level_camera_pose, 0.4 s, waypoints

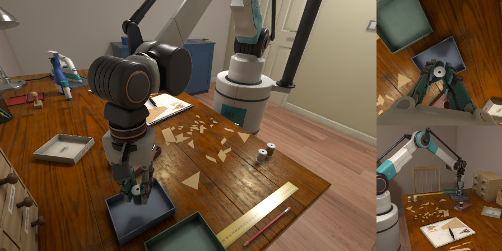R -98 351 275, 0 100 0, -99 0 12, 25. Camera 425, 2 53 85, 100 -5 0
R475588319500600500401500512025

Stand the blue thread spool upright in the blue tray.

R475591319500600500401500512020
